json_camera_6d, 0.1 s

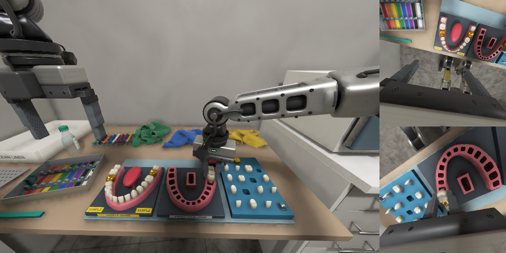R 68 148 399, 0 90 44, -96 -13 26, 22. L -241 12 253, 0 90 43, 100 0 -1, 110. Base. Camera 394, 0 -90 -43
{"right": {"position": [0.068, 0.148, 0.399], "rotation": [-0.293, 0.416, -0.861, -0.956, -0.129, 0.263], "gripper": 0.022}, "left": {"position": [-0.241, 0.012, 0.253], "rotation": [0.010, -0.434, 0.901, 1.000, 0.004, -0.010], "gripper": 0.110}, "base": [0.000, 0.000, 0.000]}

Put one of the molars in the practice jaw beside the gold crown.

{"right": {"position": [0.068, 0.158, 0.403], "rotation": [-0.292, 0.416, -0.861, -0.956, -0.128, 0.263], "gripper": 0.000}, "left": {"position": [-0.241, 0.012, 0.253], "rotation": [0.010, -0.434, 0.901, 1.000, 0.004, -0.009], "gripper": 0.110}, "base": [0.000, 0.000, 0.000]}
